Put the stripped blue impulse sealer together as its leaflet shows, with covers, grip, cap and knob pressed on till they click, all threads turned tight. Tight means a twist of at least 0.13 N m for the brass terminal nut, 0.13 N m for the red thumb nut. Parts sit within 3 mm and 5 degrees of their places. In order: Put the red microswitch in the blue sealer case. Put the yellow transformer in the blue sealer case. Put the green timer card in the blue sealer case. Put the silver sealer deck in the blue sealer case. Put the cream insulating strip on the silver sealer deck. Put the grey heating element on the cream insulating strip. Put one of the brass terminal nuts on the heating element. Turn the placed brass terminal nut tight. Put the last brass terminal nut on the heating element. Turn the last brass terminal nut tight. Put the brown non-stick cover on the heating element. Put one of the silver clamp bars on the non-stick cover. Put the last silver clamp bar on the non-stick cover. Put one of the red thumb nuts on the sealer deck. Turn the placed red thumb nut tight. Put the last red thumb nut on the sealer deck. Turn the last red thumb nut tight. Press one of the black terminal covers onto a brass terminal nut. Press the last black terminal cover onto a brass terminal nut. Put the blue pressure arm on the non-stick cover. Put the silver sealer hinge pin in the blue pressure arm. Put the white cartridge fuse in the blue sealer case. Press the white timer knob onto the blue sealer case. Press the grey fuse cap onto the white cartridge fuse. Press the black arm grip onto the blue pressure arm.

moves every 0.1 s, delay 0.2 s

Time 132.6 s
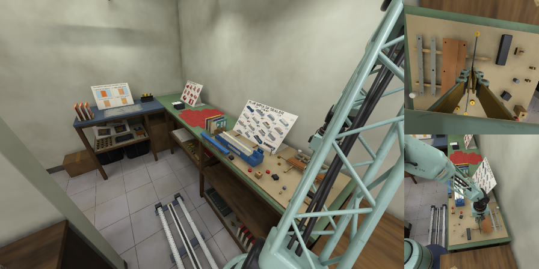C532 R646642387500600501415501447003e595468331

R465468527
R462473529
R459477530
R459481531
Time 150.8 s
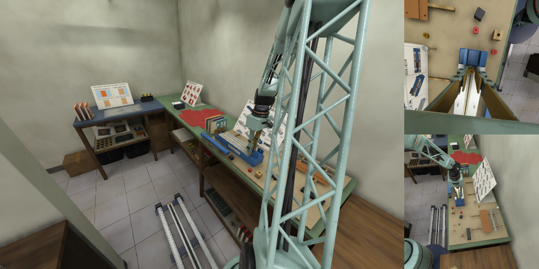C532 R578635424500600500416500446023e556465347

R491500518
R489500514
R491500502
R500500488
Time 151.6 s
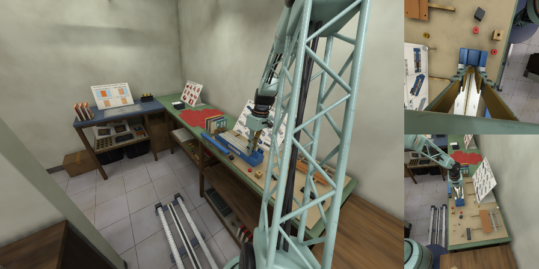C532 R578635425501600500416501446023e556465346

R491500518
R489500514
R492500501
R500500488
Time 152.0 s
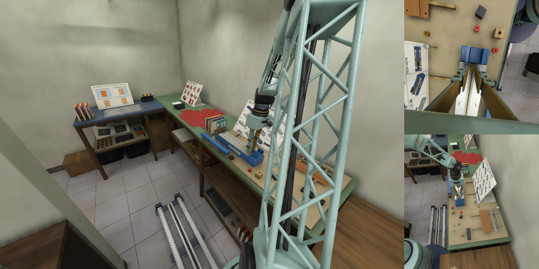C532 R577635428500600499415499447022e557466348

R508500482
R511500486
R508500498
R500501512
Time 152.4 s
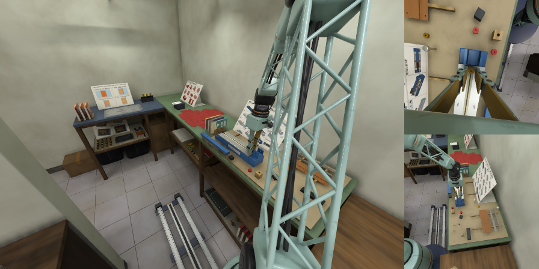C532 R578635424500600500416500446023e556465346

R492500518
R489500514
R491500502
R499500488
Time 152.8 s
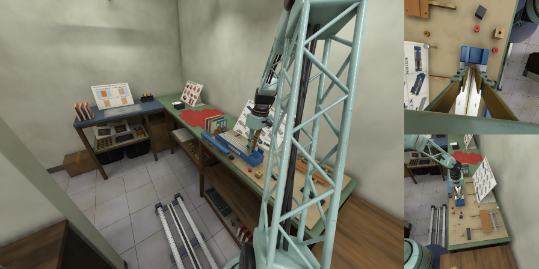C532 R578635428500600499415499447022e557466348

R508500482
R512500485
R509500497
R500500512
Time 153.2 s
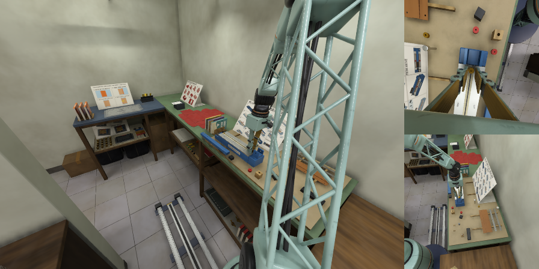C532 R578635425500600500416501446023e556465347

R492500518
R488500514
R492500502
R500499488
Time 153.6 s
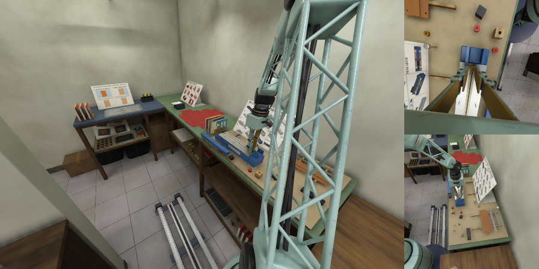C532 R578635428500600500415500447023e557466348

R509500482
R512500486
R509500496
R506500502
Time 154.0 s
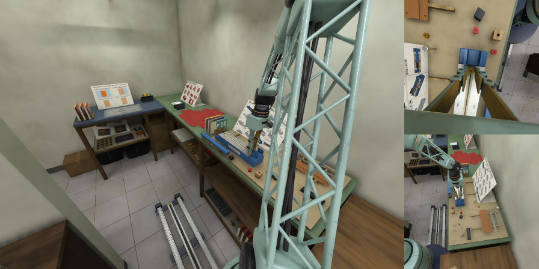C532 R578635425500600500416500446023e556465347

hold
hold
R497500511
R493500518
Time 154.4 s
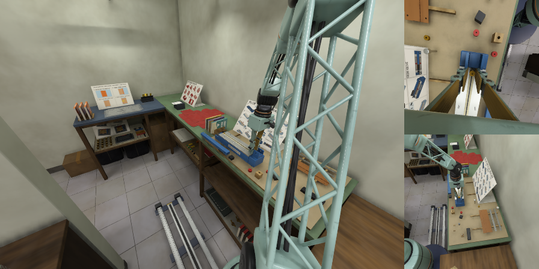C532 R580635424499600500415499447023e558465346

R491500515
R494500503
R502500490
R509500482
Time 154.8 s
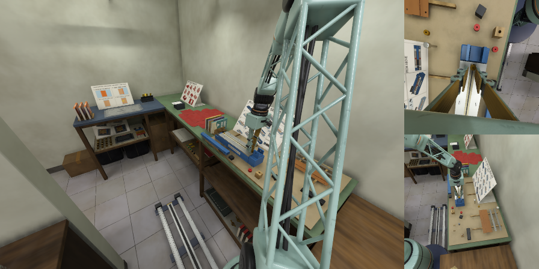C532 R577635429500600499415499447022e557466349

R512500488
R509500500
R500501513
R493500520
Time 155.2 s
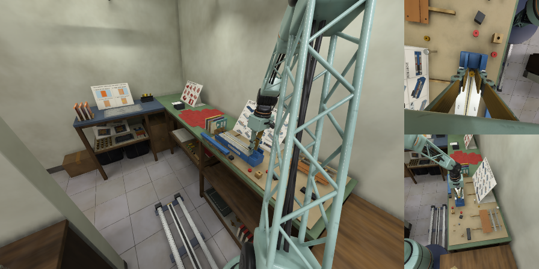C532 R580635424500600500415500447023e558464346

R490500515
R493500504
R501500490
R508500483
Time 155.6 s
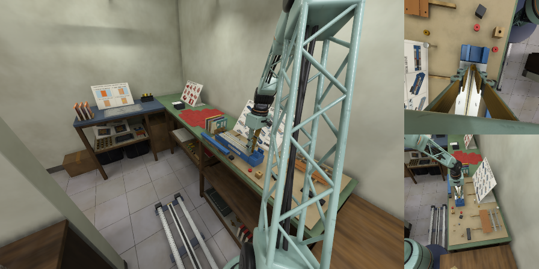C532 R577635428500600499415499447022e557466349

R512499488
R510499500
R500501513
R493501520
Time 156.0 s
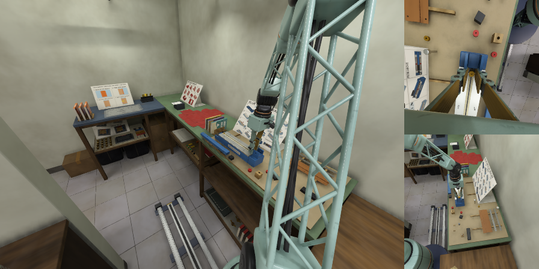C532 R580635424500600501415500447022e558464346

R490501516
R493500503
R501500490
R508500483
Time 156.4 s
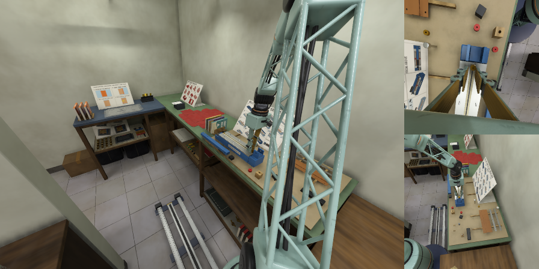C532 R577635428499600499415499447022e557466349

R512499488
R509499500
R500501513
R493501520
